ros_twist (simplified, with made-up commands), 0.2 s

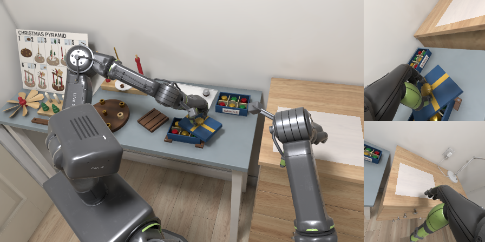R 474 -291 227, 0 0 -100, 100 0 0, 96, tips 15 -12 123, 21 106 124, 4 106 125, -13 107 122, -28 104 102. L 483 83 82, 3 -1 -100, -100 8 -3, 16, tips 15 -25 124, 16 -66 125, 7 -45 63, -10 -42 56, -22 -42 51. Base. Camera -12 -449 848, 42 55 -72, 71 -69 -11

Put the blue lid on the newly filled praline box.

right_twist: {linear: {x: 0.000, y: 0.000, z: 0.000}, angular: {x: 0.00, y: 0.00, z: 0.00}}
right_gripper: {position: 0.096}
right_thumb: {thumb_x: 0.000, thumb_y: 0.000, thumb_z: 0.000}
right_index: {index_x: 0.000, index_y: 0.000, index_z: 0.000}
right_middle: {middle_x: 0.000, middle_y: 0.000, middle_z: 0.000}
right_ring: {ring_x: 0.000, ring_y: 0.000, ring_z: 0.000}
right_little: {little_x: 0.000, little_y: 0.000, little_z: 0.000}
left_twist: {linear: {x: -0.056, y: 0.070, z: -0.005}, angular: {x: 0.02, y: 0.00, z: 0.72}}
left_gripper: {position: 0.000}
left_thumb: {thumb_x: 0.000, thumb_y: 0.000, thumb_z: 0.000}
left_index: {index_x: 0.000, index_y: 0.000, index_z: 0.000}
left_middle: {middle_x: 0.000, middle_y: 0.000, middle_z: 0.000}
left_ring: {ring_x: 0.000, ring_y: 0.000, ring_z: 0.000}
left_little: {little_x: 0.000, little_y: 0.000, little_z: 0.000}
cmd_vel: {linear: {x: 0.000, y: 0.000}, angular: {z: 0.00}}
